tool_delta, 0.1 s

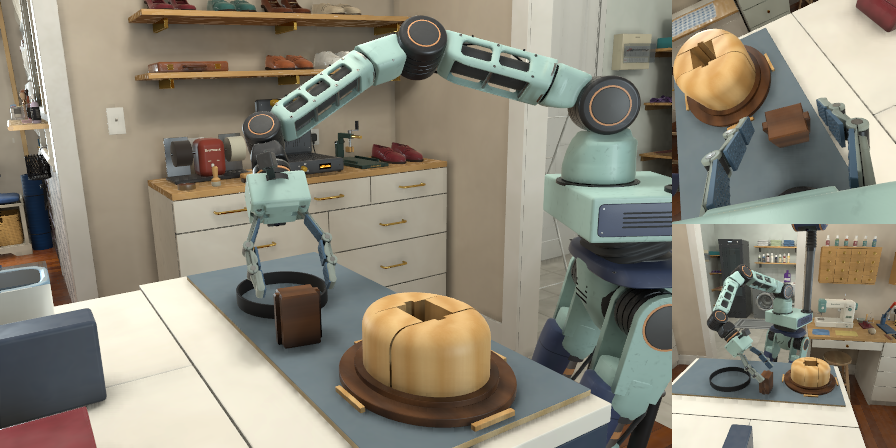R -71 275 806, 20 70 -69, -96 -1 -29, 92. Camera 1259, -1 23 97, 100 4 0

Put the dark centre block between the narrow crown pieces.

R500500500500500500460
